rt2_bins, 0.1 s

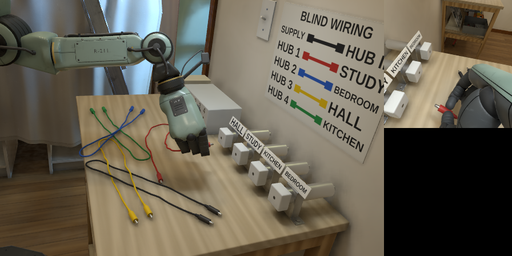R 618 -221 918, 45 18 -87, -11 -96 -26, 0, tips 22 43 129, 25 67 130, 8 54 75, -14 52 67. Base. Camera 314 -866 1315, 35 83 -44, 94 -34 11

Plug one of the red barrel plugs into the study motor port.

0 138 128 126 127 126 136 255 128 128 128 128 128 128 128 128 128 128 128 128 128 128 128
